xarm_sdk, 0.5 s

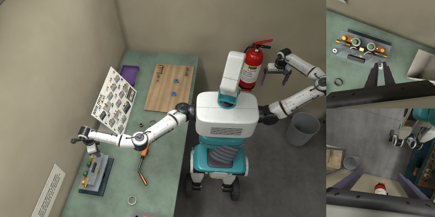R 382 -336 220, 0 0 -100, 0 100 0, 128. L -150 758 141, 0 0 -100, 93 37 0, 18. Base. Camera -809 187 1600, 57 11 -82, 9 -99 -7
right.set_servo_cartesian([381.6, -336.4, 219.7, 180.0, 0.1, 180.0])
right.set_gripper_position(850)
left.set_servo_cartesian([-150.1, 757.8, 141.2, 179.8, 0.2, 111.6])
left.set_gripper_position(117)
base.move(0.0, 0.0, 0.0)

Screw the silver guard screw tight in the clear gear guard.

right.set_servo_cartesian([381.4, -336.5, 218.8, 180.0, 0.0, 180.0])
left.set_servo_cartesian([-150.5, 757.0, 140.8, 180.0, 0.2, 174.8])
base.move(-0.1, 0.0, 0.0)
